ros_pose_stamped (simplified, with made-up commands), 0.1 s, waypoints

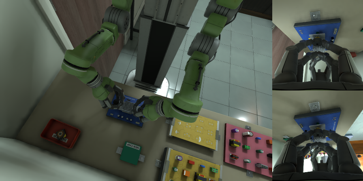R 439 -87 64, 8 54 -84, -99 15 0, 19, tips 19 -17 146, 18 19 146, -18 5 141, -18 -5 141. L 435 6 65, -8 -54 -84, 99 -15 0, 19, tips 18 16 146, 18 -19 146, -18 -4 141, -18 5 141. Base. Camera 625 22 658, -41 -8 -91, -30 95 5
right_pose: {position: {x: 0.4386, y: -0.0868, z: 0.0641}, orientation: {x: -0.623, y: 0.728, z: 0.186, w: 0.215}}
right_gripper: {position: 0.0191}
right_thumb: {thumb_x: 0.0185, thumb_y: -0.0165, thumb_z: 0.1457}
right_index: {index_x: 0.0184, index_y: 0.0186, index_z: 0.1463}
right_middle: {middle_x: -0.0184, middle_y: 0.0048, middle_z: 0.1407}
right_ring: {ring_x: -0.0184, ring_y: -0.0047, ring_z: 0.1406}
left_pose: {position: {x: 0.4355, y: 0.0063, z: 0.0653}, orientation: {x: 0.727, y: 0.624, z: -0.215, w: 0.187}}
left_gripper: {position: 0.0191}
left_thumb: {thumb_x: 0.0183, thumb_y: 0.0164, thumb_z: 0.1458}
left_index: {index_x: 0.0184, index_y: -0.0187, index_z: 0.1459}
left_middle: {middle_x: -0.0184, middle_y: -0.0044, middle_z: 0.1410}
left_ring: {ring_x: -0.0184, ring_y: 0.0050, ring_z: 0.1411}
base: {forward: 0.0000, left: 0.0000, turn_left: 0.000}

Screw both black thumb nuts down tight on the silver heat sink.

right_pose: {position: {x: 0.4401, y: -0.0876, z: 0.0616}, orientation: {x: -0.575, y: 0.767, z: 0.172, w: 0.227}}
right_gripper: {position: 0.0045}
right_thumb: {thumb_x: 0.0186, thumb_y: 0.0164, thumb_z: 0.1264}
right_index: {index_x: 0.0184, index_y: -0.0279, index_z: 0.1154}
right_middle: {middle_x: -0.0184, middle_y: -0.0238, middle_z: 0.1204}
right_ring: {ring_x: -0.0184, ring_y: 0.0232, ring_z: 0.1202}
left_pose: {position: {x: 0.4335, y: 0.0070, z: 0.0632}, orientation: {x: 0.768, y: 0.573, z: -0.228, w: 0.172}}
left_gripper: {position: 0.0049}
left_thumb: {thumb_x: 0.0186, thumb_y: -0.0167, thumb_z: 0.1265}
left_index: {index_x: 0.0184, index_y: 0.0275, index_z: 0.1159}
left_middle: {middle_x: -0.0184, middle_y: 0.0258, middle_z: 0.1198}
left_ring: {ring_x: -0.0184, ring_y: -0.0250, ring_z: 0.1201}
base: {forward: 0.0004, left: 0.0002, turn_left: 0.000}
